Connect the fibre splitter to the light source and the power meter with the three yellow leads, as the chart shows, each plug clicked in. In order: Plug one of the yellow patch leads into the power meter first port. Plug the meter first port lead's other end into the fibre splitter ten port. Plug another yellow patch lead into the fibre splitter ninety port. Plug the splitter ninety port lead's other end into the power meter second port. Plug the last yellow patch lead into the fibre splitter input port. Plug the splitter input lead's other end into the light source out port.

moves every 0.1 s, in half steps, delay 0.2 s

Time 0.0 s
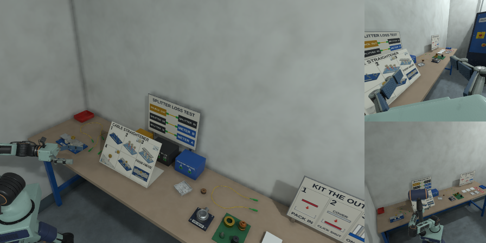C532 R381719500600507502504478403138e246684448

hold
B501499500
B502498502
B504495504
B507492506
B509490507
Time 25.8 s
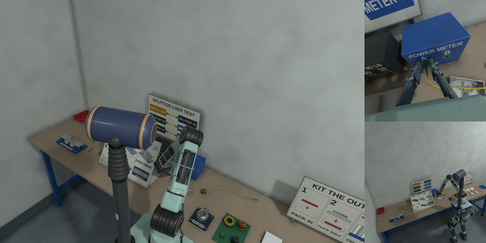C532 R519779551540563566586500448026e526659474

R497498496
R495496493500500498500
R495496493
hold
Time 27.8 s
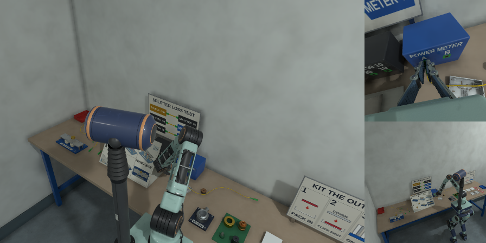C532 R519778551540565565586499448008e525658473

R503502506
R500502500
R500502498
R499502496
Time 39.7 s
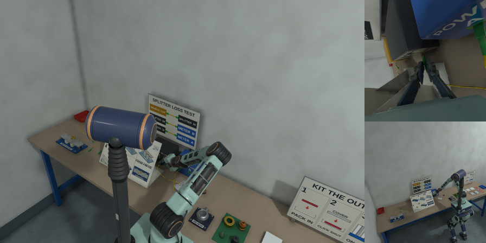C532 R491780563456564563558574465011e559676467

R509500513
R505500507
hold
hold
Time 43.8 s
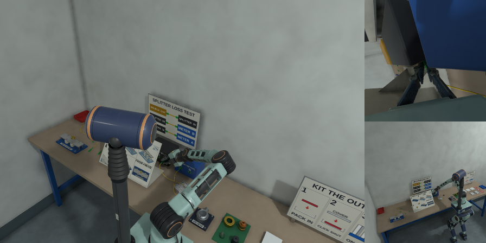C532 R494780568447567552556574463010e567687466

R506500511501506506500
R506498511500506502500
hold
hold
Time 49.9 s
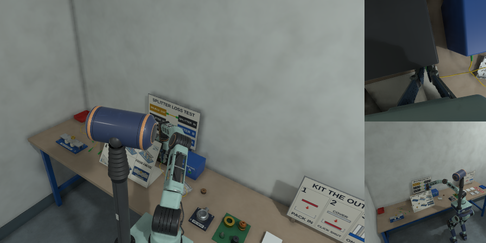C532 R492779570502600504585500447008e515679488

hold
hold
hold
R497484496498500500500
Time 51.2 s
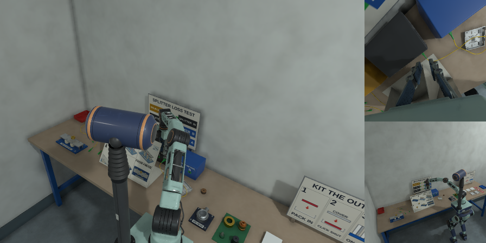C532 R491753568500600500549500413026e511670484

R499476496500542500500
R500482498498532500500
R500490498498522500500
R500494500500514500500
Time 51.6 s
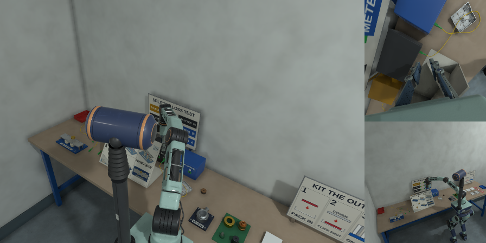C532 R491747567500600500515500401030e509667482

R500496500500506500500
hold
hold
hold
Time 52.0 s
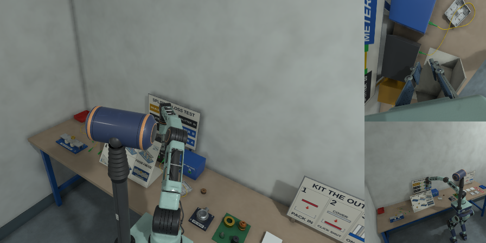C532 R491746567499600499506499400030e509667482

B500502500
B500504500
B500507500
B500509500
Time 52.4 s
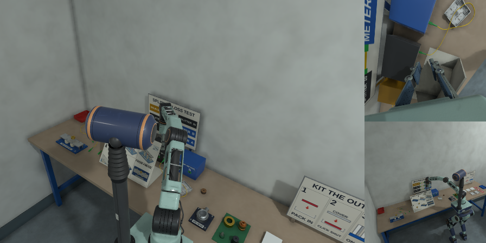C532 R490746567499600499506499400030e508667483

B500512500
B500515500
B500518500
B500521500
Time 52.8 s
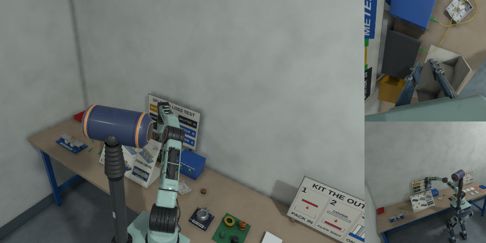C532 R486746570499600499506499400030e504667485

B500523500
B500525500
B500527500
B500529500
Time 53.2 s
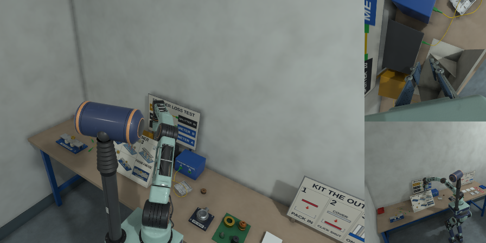C532 R477746575499600499506499400030e496667490

B500531500
B500533500
B500534500
B500535500
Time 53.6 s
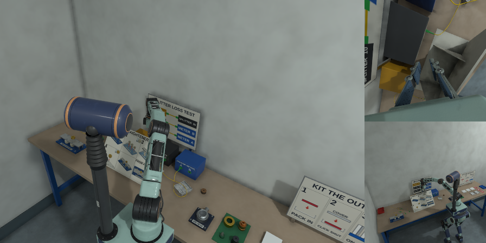C532 R466746582499600499506499400030e484667497

B500537500
B500538500
B500539501
B500539501
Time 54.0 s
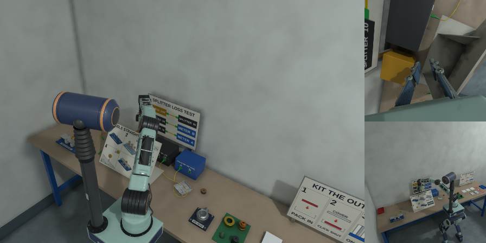C532 R452746591499600499506499400030e470667506

B500539500
B500539500
B500540500
B500540500
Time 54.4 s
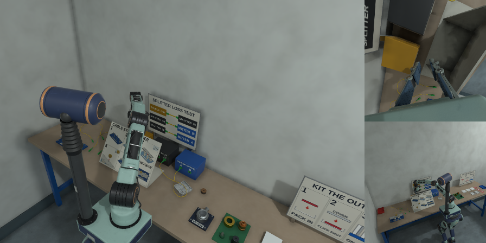C532 R437746599499600499507499400030e456667515

B500539500
B500538500
B500537500
B500536500
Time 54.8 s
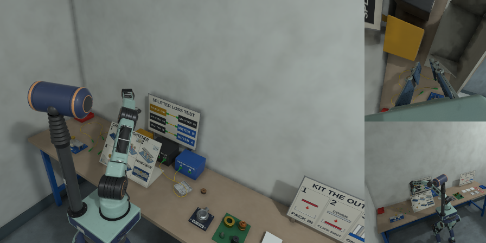C532 R422746608499600499507499400030e441667524

B500535500
B500534500
B500532501
B500531501
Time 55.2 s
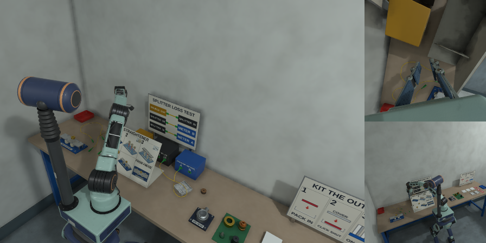C532 R409746616499600499507499400030e428667532

B500529500
B500526500
B500524500
B500522500
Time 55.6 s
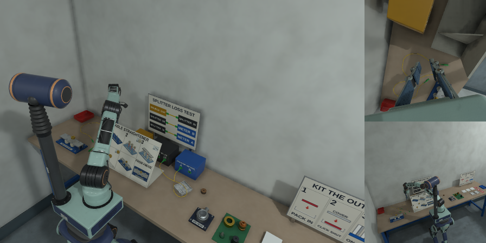C532 R398746623499600499507499400030e417667538

B500520500
B500517500
B500514500
B500511500
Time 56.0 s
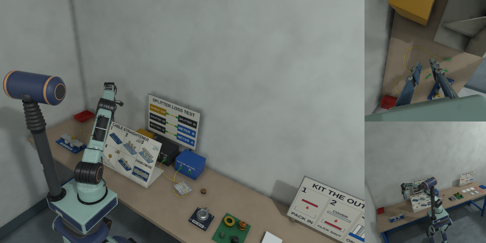C532 R391746628499600499507499400030e409667543

B500509500
B500506500
B500503500
hold
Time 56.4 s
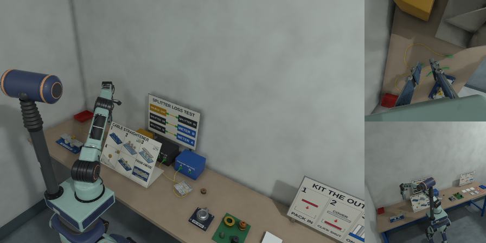C532 R387746630499600499507499400030e406667545

hold
hold
R496504501500506500514
R492510502500514500500
R484518503500528500500
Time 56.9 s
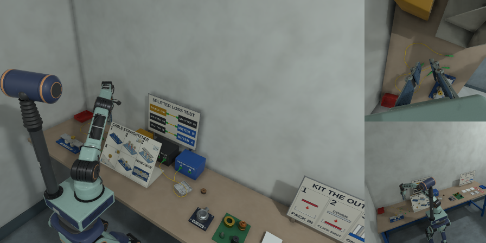C532 R387746630499600499506499400030e406667545

R478526502500540500500
R472532503500546498500
R471536506500550498500
R469540506502552500500
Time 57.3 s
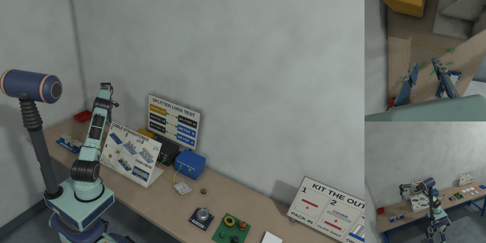C532 R383750630499600499482499402044e402669546

R471542506502554500500
R469546506500554500500
R467550508500552500500
R469554508500548500500
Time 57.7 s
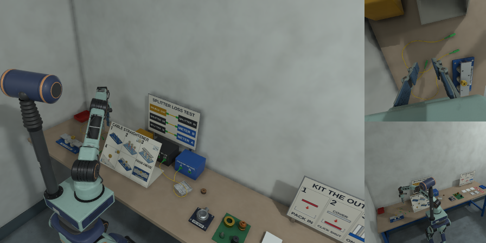C532 R377759631500600500445500416044e397673548

R471556506500542500500
R476556505500532500500
R483550505502522500500
R491538504502512500500
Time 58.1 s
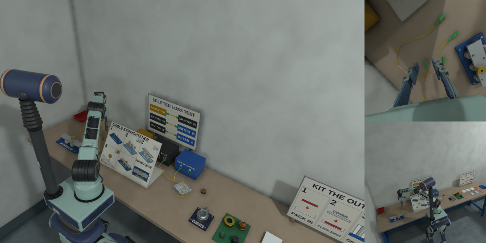C532 R370771633500600500420500439044e391680551

R494524503500504500500
R498510502
hold
hold
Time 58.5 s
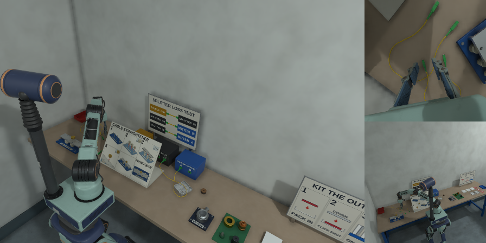C532 R368778634500600500416500446044e390684553

hold
R497510507500500502482
R496520513
R496526519500502500500
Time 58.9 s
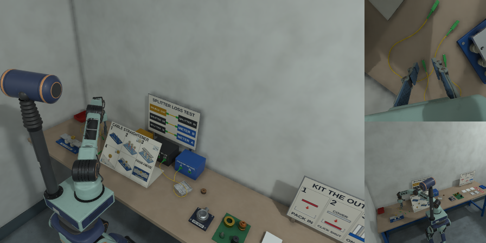C532 R368779634500600500416500446043e390684553

R496526519
R496526519
R498526519
R497524515
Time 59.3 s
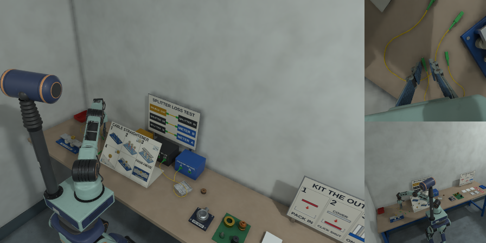C532 R367785638500600500415500447026e388694556

R496522511
R497514507
R500510502
hold
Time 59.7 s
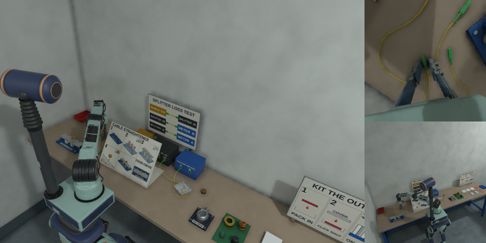C532 R366789640500600500415500447026e387702557

hold
hold
R500500500500500500474
hold
hold
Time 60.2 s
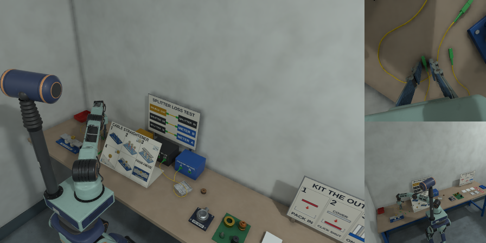C532 R367790641500600500415500447024e387702557

hold
hold
hold
hold
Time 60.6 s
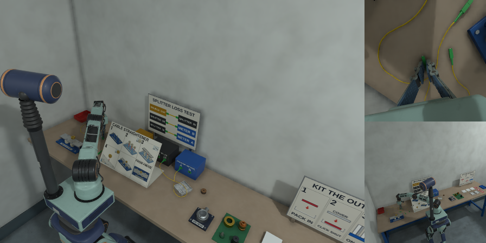C532 R367790641500600500415500447008e387702557

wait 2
R500486500
R502466500
R511434494500498500500
R522412488500494500500
R543398478500488500500
R562404464498482500500
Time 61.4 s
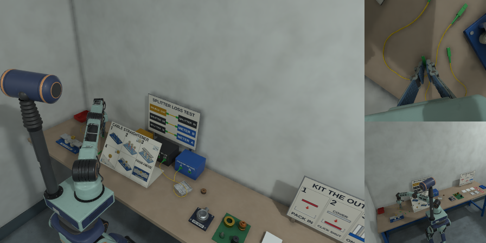C532 R368780640500600501416500446008e389691555

R581418454498480500500
R594436447498478500500
R601454444498480500500
R607464441498482498500
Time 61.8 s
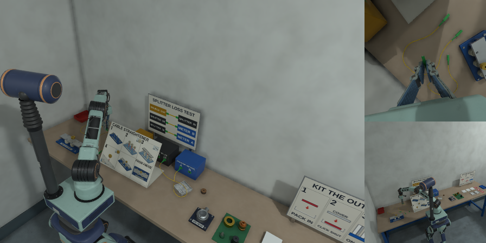C532 R383760632500600501424500435008e401668546

R606476437498488498500
R606484437498492500500
R608490434498498500500
R608494434
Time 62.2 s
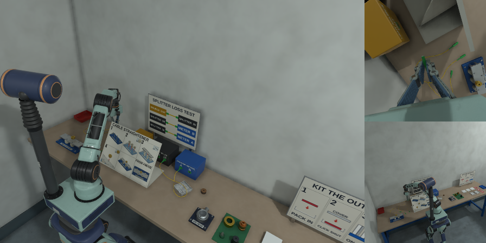C532 R406754619500600501432500427008e414654534

R608498434500504498500
R608500434500508498500
R607500433498510500500
R606502435498510500500
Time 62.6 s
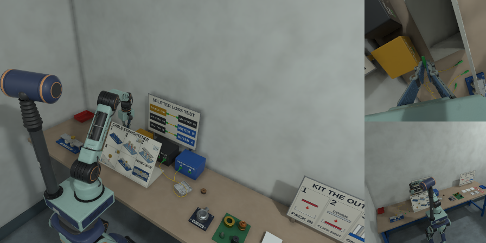C532 R429753604500600501431500427008e423646523

R598502438498512498500
R589502444500512498500
R574504453500510500500
R558504462498508500500
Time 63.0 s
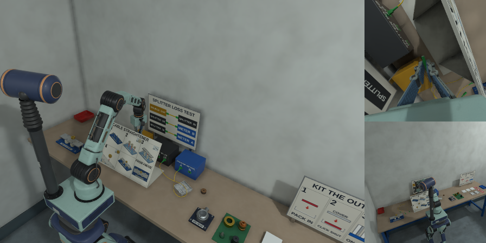C532 R451753591500600500425500434008e429643515

R540502476498506498500
R522500486500504498500
R511500494
hold
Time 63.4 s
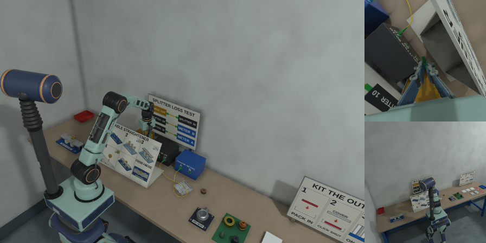C532 R463754584500600500422500438008e432642512

hold
hold
hold
hold
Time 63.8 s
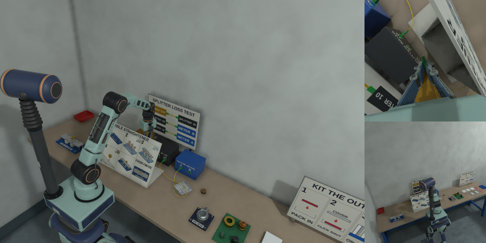C532 R463754583500600500421500438008e432642512

R498500500
hold
hold
hold
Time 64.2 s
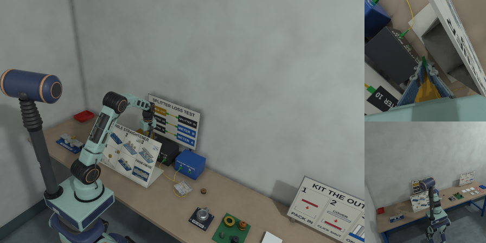C532 R463754583500600500421500438008e432642512

R502500498500494500500
R506500497500484500500
R509502496498470502500
R513502495498456502500
